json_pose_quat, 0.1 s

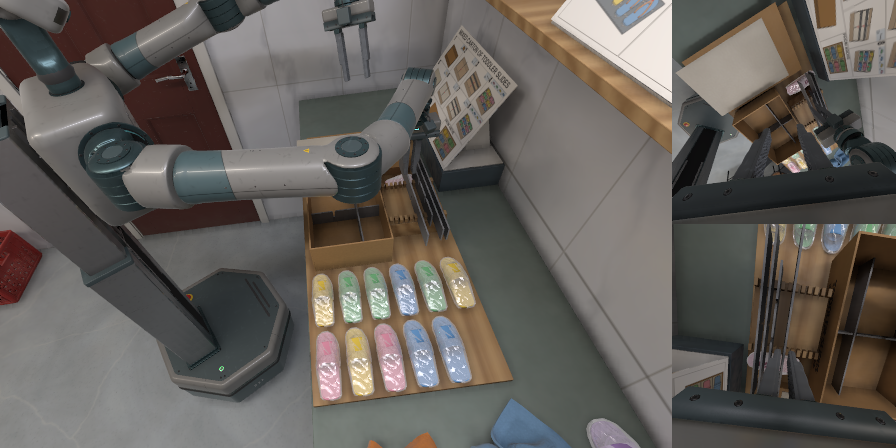R 717 -371 970, 0 0 -100, -86 52 0, 13. L 694 -164 1190, -14 -37 -92, 61 -77 21, 48. Base. Camera 138 -887 1631, 33 56 -76, 80 -59 -8
{"right": {"position": [0.717, -0.371, 0.970], "rotation": [0.000, 0.492, -0.871, 0.002], "gripper": 0.013}, "left": {"position": [0.694, -0.164, 1.190], "rotation": [0.155, 0.931, 0.304, -0.127], "gripper": 0.048}, "base": [0.000, 0.000, 0.000]}

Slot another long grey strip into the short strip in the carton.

{"right": {"position": [0.717, -0.370, 0.961]}, "left": {"position": [0.695, -0.164, 1.189]}}
